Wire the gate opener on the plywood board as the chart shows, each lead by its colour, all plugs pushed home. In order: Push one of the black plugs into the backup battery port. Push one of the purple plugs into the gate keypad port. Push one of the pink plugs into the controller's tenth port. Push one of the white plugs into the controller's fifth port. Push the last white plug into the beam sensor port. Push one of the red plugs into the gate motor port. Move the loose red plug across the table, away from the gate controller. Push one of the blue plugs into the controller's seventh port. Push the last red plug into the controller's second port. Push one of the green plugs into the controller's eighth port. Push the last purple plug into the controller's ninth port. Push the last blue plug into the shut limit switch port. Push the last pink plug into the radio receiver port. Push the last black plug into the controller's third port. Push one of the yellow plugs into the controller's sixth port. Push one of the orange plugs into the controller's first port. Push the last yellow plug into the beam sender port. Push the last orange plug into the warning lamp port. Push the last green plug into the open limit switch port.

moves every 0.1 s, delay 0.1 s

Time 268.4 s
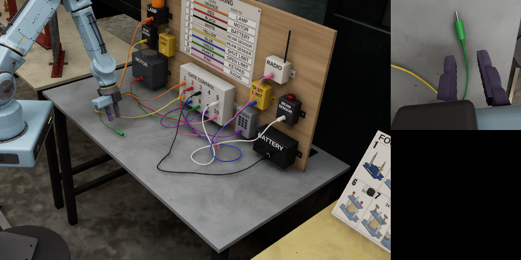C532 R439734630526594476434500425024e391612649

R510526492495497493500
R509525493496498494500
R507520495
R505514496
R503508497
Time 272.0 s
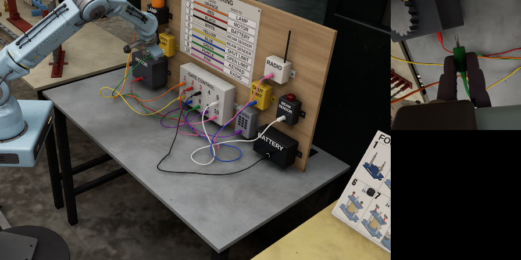C532 R470694700511584553559538429012e426617610

R514503515504500501500
R506502508
hold
hold
hold
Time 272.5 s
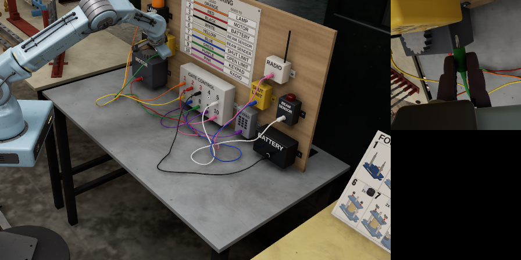C532 R474695704510582556559541430012e429622612

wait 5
R497501504
R495502509
R493503514
R493503516
R494502514
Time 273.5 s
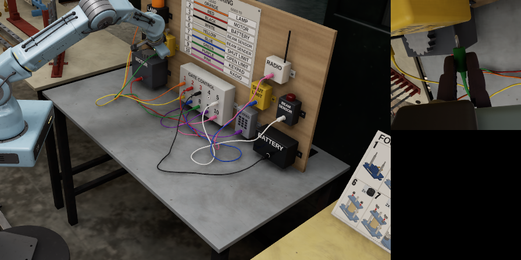C532 R472696709510582556559541430012e428623617

R496502510
R501501507
R505500506
R506500506
R506500506
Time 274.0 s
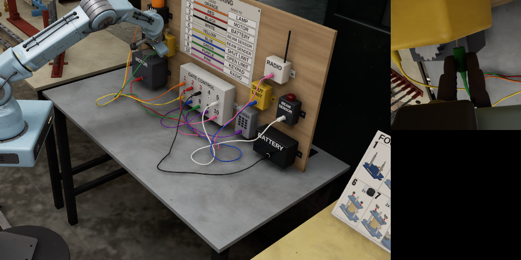C532 R472696713510582556559541430012e428625620

R507501506
R508501507
R508502507
R508502507
R504501503
